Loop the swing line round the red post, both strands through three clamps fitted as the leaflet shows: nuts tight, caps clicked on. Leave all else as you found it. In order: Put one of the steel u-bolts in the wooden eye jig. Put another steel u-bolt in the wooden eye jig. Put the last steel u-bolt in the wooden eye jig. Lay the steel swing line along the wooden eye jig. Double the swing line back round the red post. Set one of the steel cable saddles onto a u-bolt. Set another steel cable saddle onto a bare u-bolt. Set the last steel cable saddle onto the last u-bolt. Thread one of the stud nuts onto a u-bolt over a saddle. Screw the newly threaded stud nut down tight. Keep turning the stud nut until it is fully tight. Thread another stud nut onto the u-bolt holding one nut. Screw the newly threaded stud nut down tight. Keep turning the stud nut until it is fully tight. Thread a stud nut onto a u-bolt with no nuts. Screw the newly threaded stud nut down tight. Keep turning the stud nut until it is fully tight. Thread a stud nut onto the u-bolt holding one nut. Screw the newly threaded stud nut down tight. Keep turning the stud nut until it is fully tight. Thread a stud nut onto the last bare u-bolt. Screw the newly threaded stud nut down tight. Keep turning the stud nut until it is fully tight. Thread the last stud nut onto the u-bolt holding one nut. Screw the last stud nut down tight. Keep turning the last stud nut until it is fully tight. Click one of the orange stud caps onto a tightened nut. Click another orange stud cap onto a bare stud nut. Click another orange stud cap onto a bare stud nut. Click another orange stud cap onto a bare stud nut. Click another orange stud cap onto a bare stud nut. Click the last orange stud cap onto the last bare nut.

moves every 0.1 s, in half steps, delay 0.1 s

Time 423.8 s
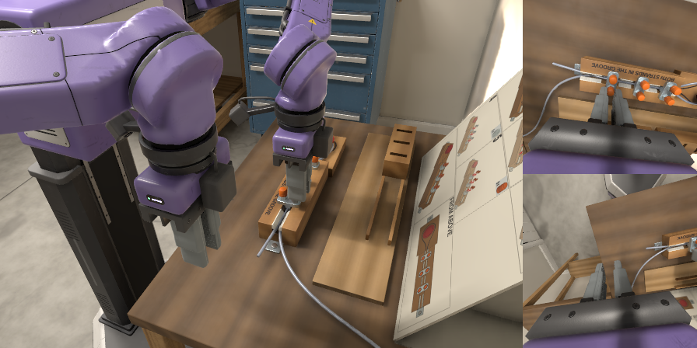C537 R479586325500600500541500591018e400525300 L510604371500600500538500593013e518530452

L500502500e503506503
L500500500
hold
hold
hold
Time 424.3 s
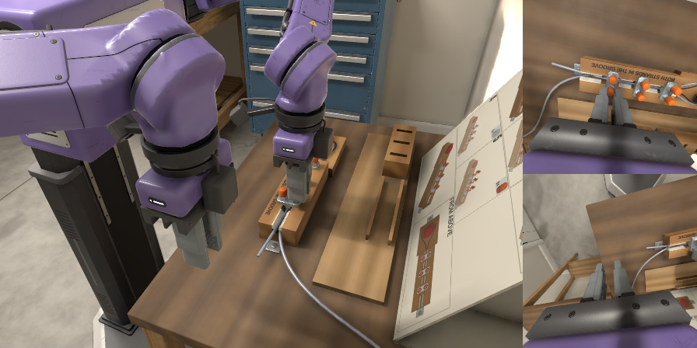C537 R480586324500600500541500591018e400525300 L510604370500600500538500593013e518531452

L500500500500500500510
L500500500500500500506
hold
hold
L498492501
L498482501
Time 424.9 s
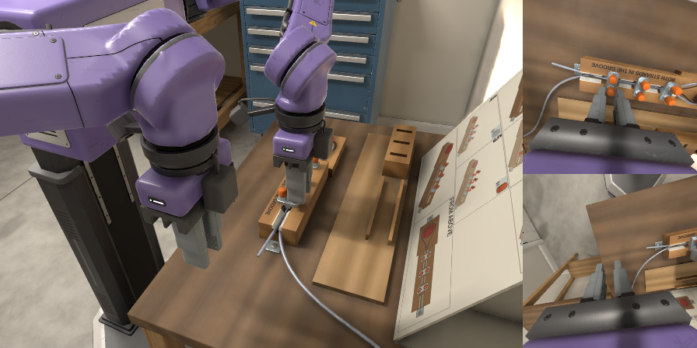C537 R480586324500600500541500591018e400525300 L510604370500600500538500593019e518531452

L497478503
L495484503
L493492504
hold
hold
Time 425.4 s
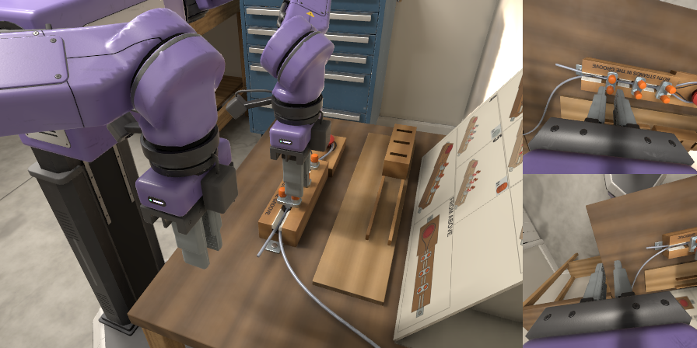C537 R480586324500600500541500591018e400525300 L509601371500600500538500593019e518529453

hold
L498500501500500500482
hold
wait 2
L501504502
L501508502
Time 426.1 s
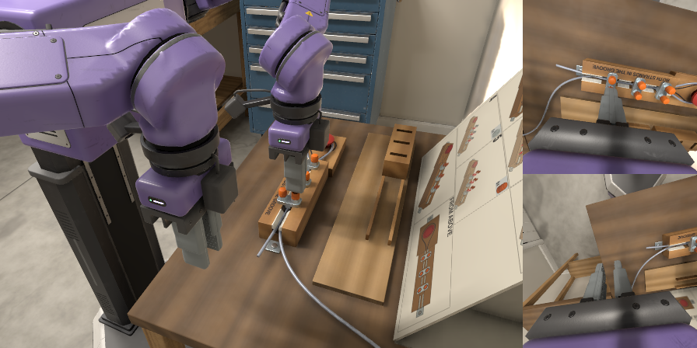C537 R480586324500600500541500591018e400525300 L509601371500600500538500593000e518529453

L501510502
L500508500
hold
hold
hold
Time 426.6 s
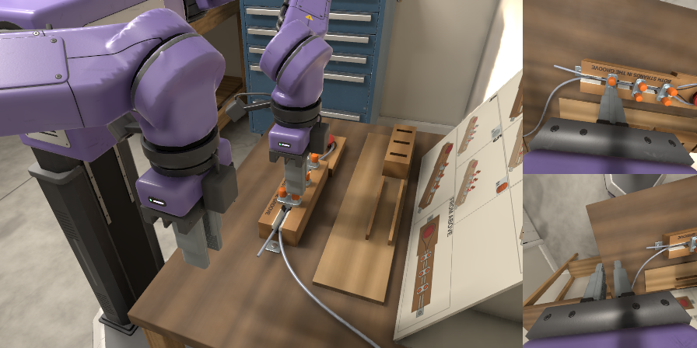C537 R480586324500600500541500591018e400525300 L509603371500600500538500593000e518529453

L500506500
L500512500
L500518500
L500524500
hold
L500522500
L500512500e502510501
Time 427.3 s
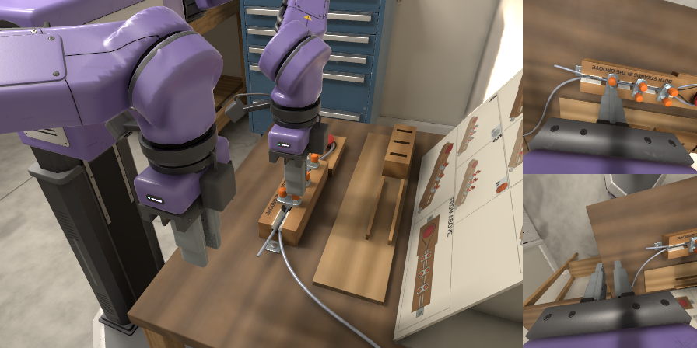C537 R479586325500600500541500591018e400525300 L509603371501600499538500593000e518529452

L500502500e502508501
L500500500e501502502
Le501500502
hold
hold
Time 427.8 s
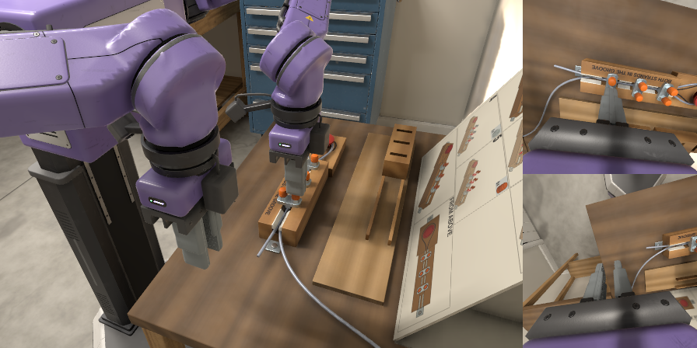C537 R480586324500600500541500591018e400525300 L509603371500600500538500593000e518530452

hold
L504478509
L509456525
L525450564e516472570
L538460606500502500540e526478609
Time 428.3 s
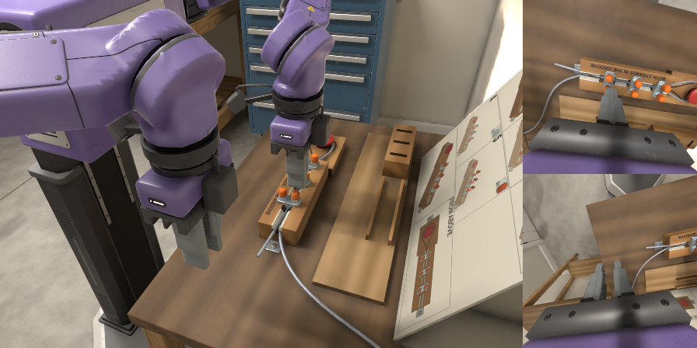C537 R480586324500600500541500591018e400525300 L510599373500600500538500593000e518528454

L551474638500502500540e528488639
L557480653501502502540e519492652
L557480655501502502540e508502655
L555480655502502501540e495508656
L555480655e482514653
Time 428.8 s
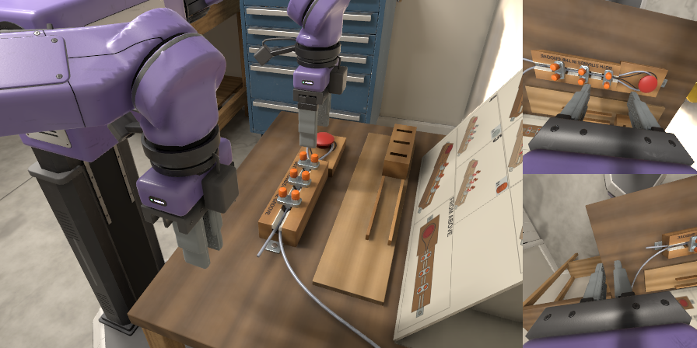C537 R480586325500600500541500591018e400525300 L520593402500600499539501592079e522525482

L555482655502502499500e469522651
L557482655502502499500e457528646
L557482655e447536638
L556482653502502501500e440542627
L553482647502502501500e438546611
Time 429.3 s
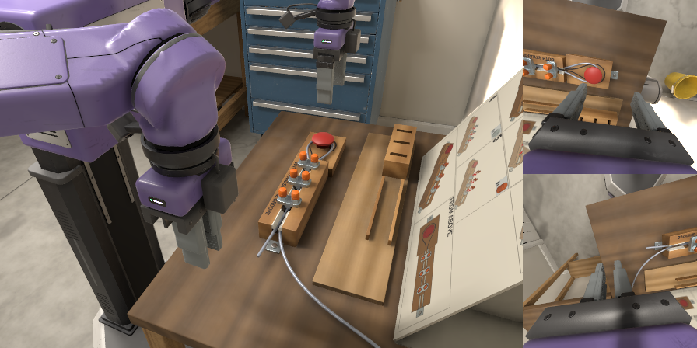C537 R480586325500600500541500591018e400525300 L533588437500600499540501592080e512532519

L545486625
L535490596
L521494558
hold
hold
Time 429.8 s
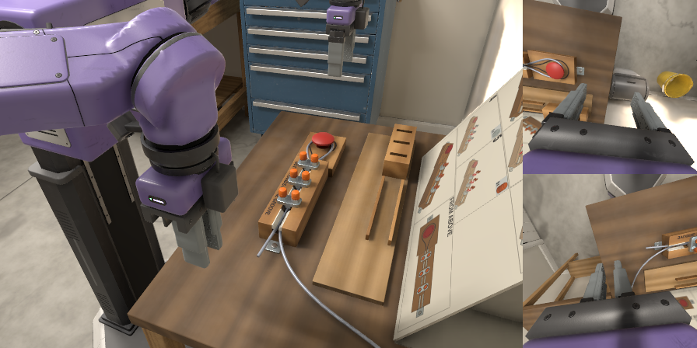C537 R480586325500600500541500591018e400525300 L539586456500600499541501591080e504538532

hold
hold
hold
hold
hold
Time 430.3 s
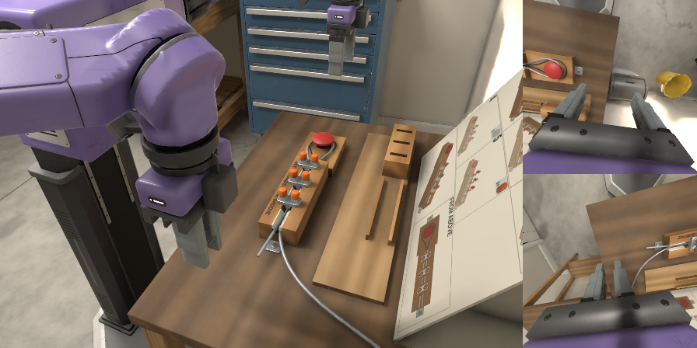C537 R480586325500600500541500591018e400525300 L539586456500600500541500591080e504538532

hold
hold
hold
hold
hold
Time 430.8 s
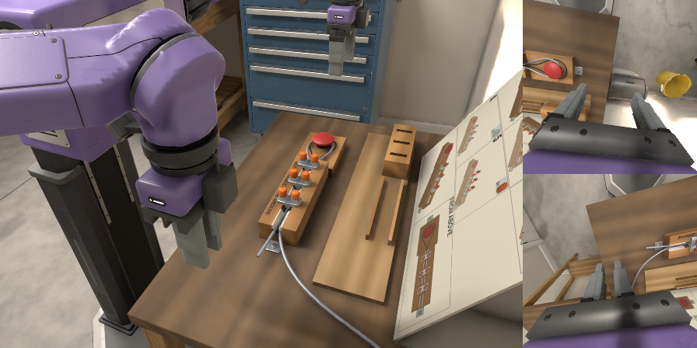C537 R480586325500600500541500591018e400525300 L539586456500600500541500591080e504538532

done
